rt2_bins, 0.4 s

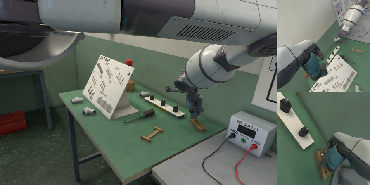R 771 -339 28, -7 -29 -96, 99 -9 -5, 0, tips 24 45 133, 27 71 135, 9 55 88. L 651 126 454, 0 0 -100, -64 77 0, 5, tips 24 -40 133, 26 -76 135, 8 -54 93. Base. Camera -121 -499 496, 81 46 -37, 51 -86 4

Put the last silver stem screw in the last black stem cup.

0 134 147 153 126 127 150 255 128 128 128 128 128 128 128 128 128 128 128 128 128 128 128 246 128 128 128 128 128 128 128 128 128 128 128 128
